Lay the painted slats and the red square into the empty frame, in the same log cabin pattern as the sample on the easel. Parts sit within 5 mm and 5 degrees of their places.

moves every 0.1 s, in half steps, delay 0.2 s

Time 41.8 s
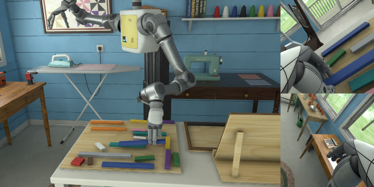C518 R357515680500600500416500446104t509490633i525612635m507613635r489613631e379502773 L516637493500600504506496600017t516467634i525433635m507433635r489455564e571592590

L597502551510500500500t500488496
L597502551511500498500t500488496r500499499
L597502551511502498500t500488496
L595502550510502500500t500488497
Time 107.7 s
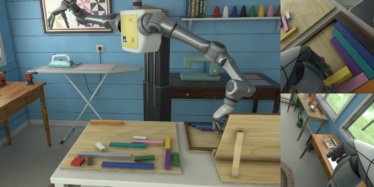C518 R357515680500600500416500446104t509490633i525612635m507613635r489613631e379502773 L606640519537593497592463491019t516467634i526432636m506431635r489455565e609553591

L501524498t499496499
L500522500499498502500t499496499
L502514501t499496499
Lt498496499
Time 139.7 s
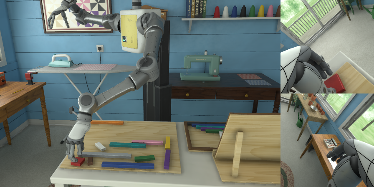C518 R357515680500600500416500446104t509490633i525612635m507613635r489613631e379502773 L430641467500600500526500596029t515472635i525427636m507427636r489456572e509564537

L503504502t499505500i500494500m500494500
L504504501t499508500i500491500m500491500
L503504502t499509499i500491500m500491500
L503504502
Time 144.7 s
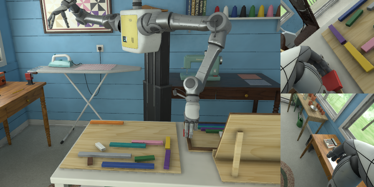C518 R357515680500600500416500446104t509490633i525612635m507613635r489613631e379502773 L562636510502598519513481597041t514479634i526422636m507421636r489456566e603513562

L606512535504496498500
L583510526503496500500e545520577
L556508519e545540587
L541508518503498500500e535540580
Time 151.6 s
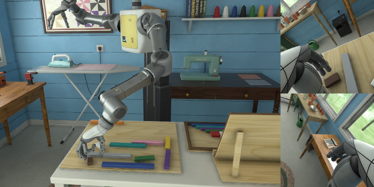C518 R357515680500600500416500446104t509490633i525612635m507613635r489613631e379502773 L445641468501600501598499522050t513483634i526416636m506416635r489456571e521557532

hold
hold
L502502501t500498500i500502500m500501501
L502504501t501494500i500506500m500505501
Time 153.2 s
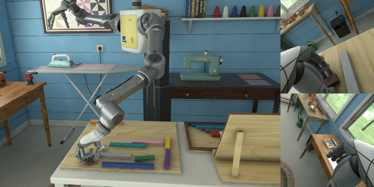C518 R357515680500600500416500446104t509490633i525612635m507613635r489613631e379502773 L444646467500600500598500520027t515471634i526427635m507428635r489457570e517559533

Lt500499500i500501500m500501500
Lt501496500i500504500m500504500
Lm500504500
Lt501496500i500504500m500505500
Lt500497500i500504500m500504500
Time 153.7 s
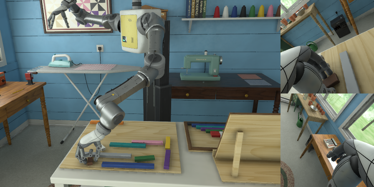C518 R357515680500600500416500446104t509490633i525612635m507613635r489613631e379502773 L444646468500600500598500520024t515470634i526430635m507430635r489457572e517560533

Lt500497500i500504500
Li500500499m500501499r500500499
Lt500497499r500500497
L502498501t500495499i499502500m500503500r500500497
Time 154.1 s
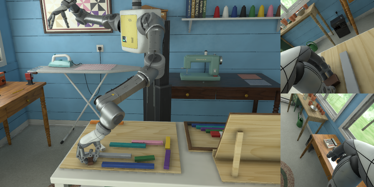C518 R357515680500600500416500446104t509490633i525612635m507613635r489613631e379502773 L444646468500600500598500520019t515468634i526433635m507433635r489457572e517560533

L502484501m500503500r500500497
L503470502t500496499r500499497
L514460505501502498500
L529462511
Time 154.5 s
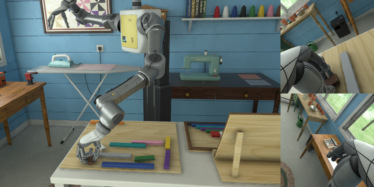C518 R357515680500600500416500446104t509490633i525612635m507613635r489613631e379502773 L444644468500600500598500520019t516467634i525432636m507433636r489457568e520558532

L553472522501504496500
L575484530502506494500e582464493
L592492537502506494500
L599498540503506492500
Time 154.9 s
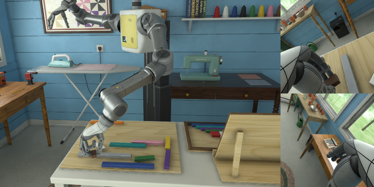C518 R357515680500600500416500446104t509490633i525612635m507613635r489613631e379502773 L452637471503600500598497518019t516468634i525433636m507433636r489456566e535552530

L601500542503506492500
L601502542503506492500
L603502543501506491500
L603502543501506491500
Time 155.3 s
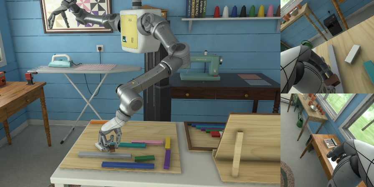C518 R357515680500600500416500446104t509490633i525612635m507613635r489613631e379502773 L472636479508600501599492514019t516468634i525433636m507433636r489456566e553544532

L603502543503506492500e560440509
L601502542502506494500e556440511
L602500540500506493500
L602502540501506491500
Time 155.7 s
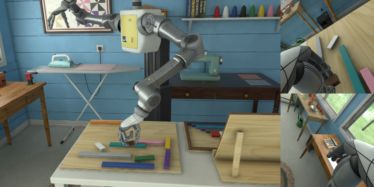C518 R357515680500600500416500446104t509490633i525612635m507613635r489613631e379502773 L493636487513599501599487510019t516468634i525433636m507433636r489456566e568533535

L599500540503506492500
L601502542503506492500
L601502542501506491500
L601502542501506491500
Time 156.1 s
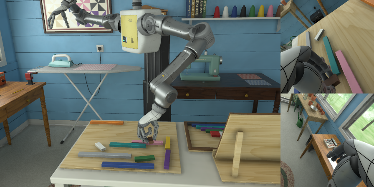C518 R357515680500600500416500446104t509490633i525612635m507613635r489613631e379502773 L515636496519598501598481505019t516468634i525433636m507433636r489456566e577522538

L601500542501506491500
L600500543500506493500
L601502542500506493500
L601504542501506491500e512458511
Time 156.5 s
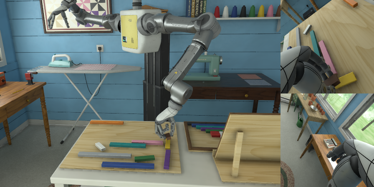C518 R357515680500600500416500446104t509490633i525612635m507613635r489613631e379502773 L536636504524597500597476501019t516468634i525433636m507433636r489456566e582511542

L601506542500506490500e512460514
L601506542500506490500e520470520
L601512544501506491500e528484526
L601512542500506493500e528488526
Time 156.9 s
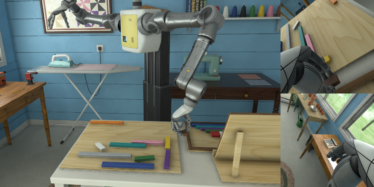C518 R357515680500600500416500446104t509490633i525612635m507613635r489613631e379502773 L557637513530595498595470497019t516468634i525433636m507433636r489456566e587505546

L595516540500506493500e528496526
L584516537499506492500e528500526
L563512526500504493500e519498519
L540508517499502494500
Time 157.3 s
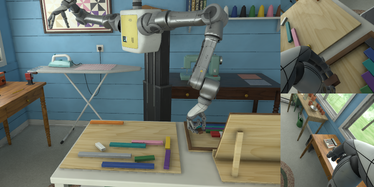C518 R358515680500600500416500446104t509490633i525612635m507613635r489613631e379502773 L578639521534594497594465493019t516468634i525433636m507433636r489456566e594505552

L517504507
hold
hold
hold
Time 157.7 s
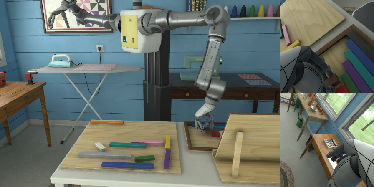C518 R357515680500600500416500446104t509490633i525612635m507613635r489613631e379502773 L585640524537593496592463491019t516468634i525433636m507433636r489456566e595505554

L500514503500502500500
L502524504500504500500
L500524503
L500518500t499496499i500502499m499503498r500500499
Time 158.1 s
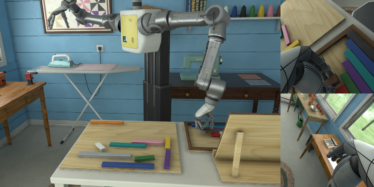C518 R357515680500600500416500446104t509490633i525612635m507613635r489613631e379502773 L585642524537593496592462490019t516468634i525433636m507433636r489456566e596508554

hold
L500504503500500500500
Lt499496499
Lt499496499
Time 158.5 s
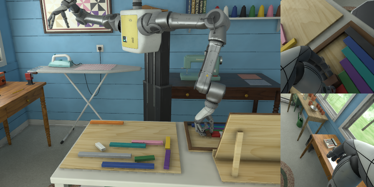C518 R357515680500600500416500446104t509490633i525612635m507613635r489613631e379502773 L585645524537593496592462490019t516468634i526433635m506433635r489456565e596510554

Lt500497500i500501500m500502500
Lt500499500m500501500
L502500504t500500499i500499500m500499500
L504500505t500501500
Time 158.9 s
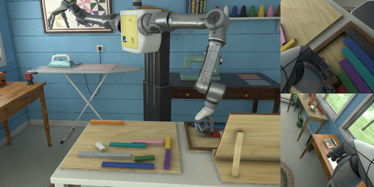C518 R357515680500600500416500446104t509490633i525612635m507613635r489613631e379502773 L585645524537593496592462489019t515468634i526433635m506433635r489456565e596510554

L503500502t500501500i500499500m500499500
L503498502t500501500i500499500m500499500
L504496501t500503500i500497500m500497500
L510498500t500502500i500496500m500495500r500500502
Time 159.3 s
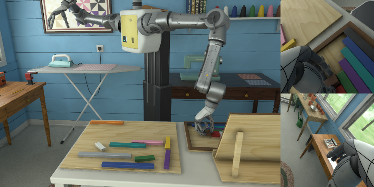C518 R357515680500600500416500446104t509490633i525612635m507613635r489613631e379502773 L586645524537593496592462490022t515470634i526432635m506432635r489456565e596510554

L514500501r500501504
L514502501i500498500r500501505
L510502500
hold
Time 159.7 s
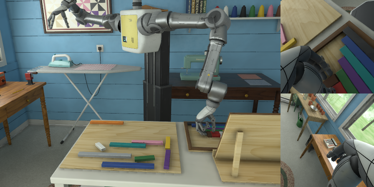C518 R357515680500600500416500446104t509490633i525612635m507613635r489613631e379502773 L588644524537593496592462490028t515472634i526428635m506427635r489457568e598510556

Lm501500500
L496502502
L492500504
L493492502m500501500
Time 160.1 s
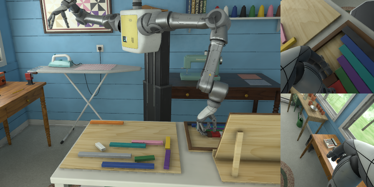C518 R357515680500600500416500446104t509490633i525612635m507613635r489613631e379502773 L588644524537593496592462490030t515472634i526426636m507426635r489457571e598510556

L494480501
L486474499500498503500r500500501
L472476497500494503500
L447482491501490506500e472472474
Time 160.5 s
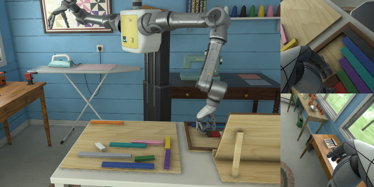C518 R357515680500600500416500446104t509490633i525612635m507613635r489613631e379502773 L587641524537593496592462490029t515472634i526427635m507427635r489457571e597506555

L423490483500486507500
L405496480501484508500
L398500480501484508500
L395502480499484509500
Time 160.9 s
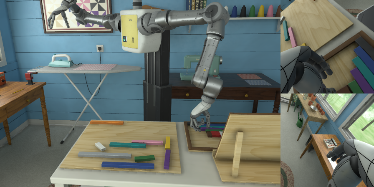C518 R357515680500600500416500446104t509490633i525612635m507613635r489613631e379502773 L574637522534594499594466497029t515472634i526427635m507427635r489457571e590502549

L400500481499484509500
L428500487500488507500
L460502493
L478504499499498502500
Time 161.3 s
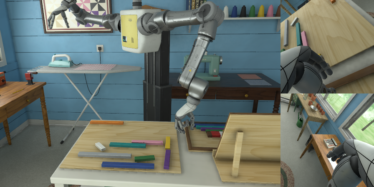C518 R357515680500600500416500446104t509490633i525612635m507613635r489613631e379502773 L553637517528596503596472508029t515472634i526427635m507427635r489457571e581502542

L481502499499496502500
L480502497498496503500
L478502499
L478500499500498503500
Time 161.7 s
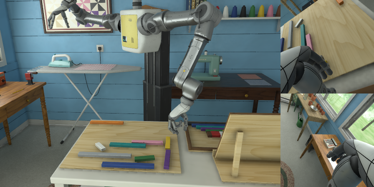C518 R358515680500600500416500446104t509490633i525612635m507613635r489613631e379502773 L548637516527596503596473511029t515472634i526427635m507427635r489457571e579502540

L477500498500496503500e481492489
L478504499e471488482
L478500496499496502500e462484477
Re499498494 L476500495499496502500e459484478
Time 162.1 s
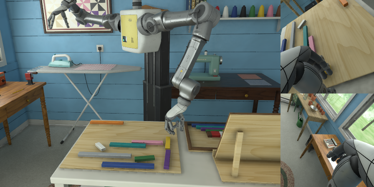C518 R357515680500600500416500446104t509490633i525612635m507613635r489613631e379502773 L543638516525597504596475513029t515472634i526427635m507427635r489457571e575502537

L474500496499496502500
L471500496499496502500
L472502497499494502500
L469500495499494502500
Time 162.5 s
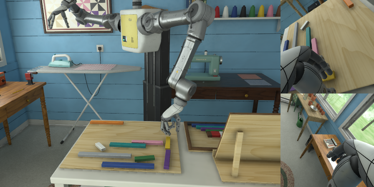C518 R357515680500600500416500446104t509490633i525612635m507613635r489613631e379502773 L537638514523597504596476515029t515472634i526427635m507427635r489457571e568501534

L469500495499496502500
L459500492500494503500
L432502488499490504500
L407502482498486506500
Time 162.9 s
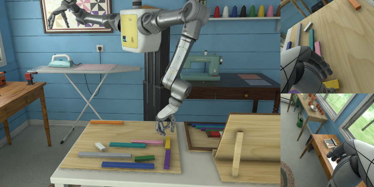C518 R357515680500600500416500446104t509490633i525612635m507613635r489613631e379502773 L530637513522598504596478519029t515472634i526427635m507427635r489457571e561500530

L398500477497484508500
L397500479497484508500
L395500480497484508500
L395500480497484508500
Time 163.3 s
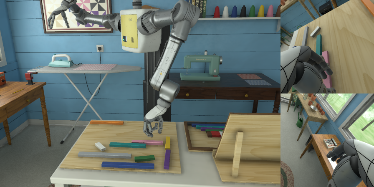C518 R357515680500600500416500446104t509490633i525612635m507613635r489613631e379502773 L511637509516599505594483530029t515472634i526427635m507427635r489457571e544501524

L395502480497484508500
L397502482497484508500
L397504482495484506500
L395506480494484508500
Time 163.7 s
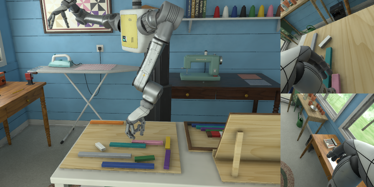C518 R357515680500600500416500446104t509490633i525612635m507613635r489613631e379502773 L488637505510599505591489541029t515472634i526427635m507427635r489457571e526503521

L394510482494484508500
L399514483495484506500
L403514484495484506500e367510522
L419512485495486506500e384510527
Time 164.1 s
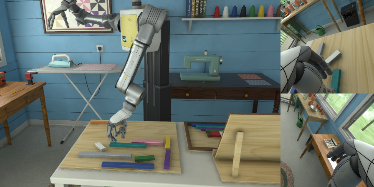C518 R357515680500600500416500446104t509490633i525612635m507613635r489613631e379502773 L466639500504600503585495552029t515472634i526427635m507427635r489457571e505506521

L445510490495490506500e419510523
L469508495496494505500e455508514
Le478506506
hold
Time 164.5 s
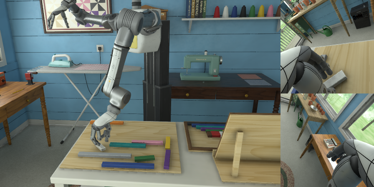C518 R357516680500600500416500446104t509490633i525612635m507613635r489613631e379502773 L451641497500600501581500559029t515472634i526427635m507427635r489457571e488508525

hold
hold
hold
hold
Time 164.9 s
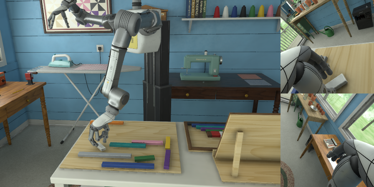C518 R357515680500600500416500446104t509490633i525612635m507613635r489613631e379502773 L450641497499600500580500560029t515472634i526427635m507427635r489457571e487509526

L500500503
hold
hold
hold
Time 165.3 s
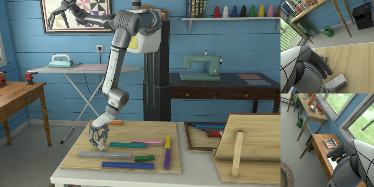C518 R357515680500600500416500446104t509490633i525612635m507613635r489613631e379502773 L450641497500600500580500560029t515472634i526427635m507427635r489457571e487508526

L502510501
L504520501500498500500
L503524502
L502522501
L502514501
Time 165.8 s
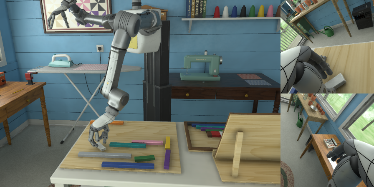C518 R357515680500600500416500446104t509490633i525612635m507613635r489613631e379502773 L450644497500600500580500560029t515472634i526427635m507427635r489457571e486511526

hold
hold
hold
hold
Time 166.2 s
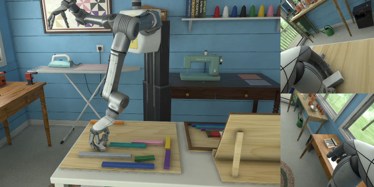C518 R357515680500600500416500446104t509490633i525612635m507613635r489613631e379502773 L450646497500600500580500560029t515472634i526427635m507427635r489457571e486513526

hold
L503502500
hold
L503502500
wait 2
Lt500498500i500502500m500502500
Lt501495500i500505500m500505500
Li500505500m500505500
Lt501496500i500505500m500505500
Lt500500499i500501500m500501500
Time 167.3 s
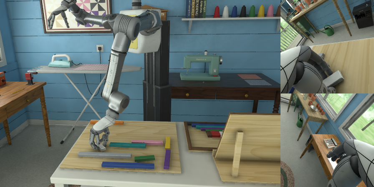C518 R357515680500600500416500446104t509490633i525612635m507613635r489613631e379502773 L450646497500600500580500560022t515469634i526430635m507430635r489457571e486513526

Lt500496499i500501499m500501499r500499498
L502500501r500500497
L503490500i499502499m500502499r500500497
L501476498r500500497
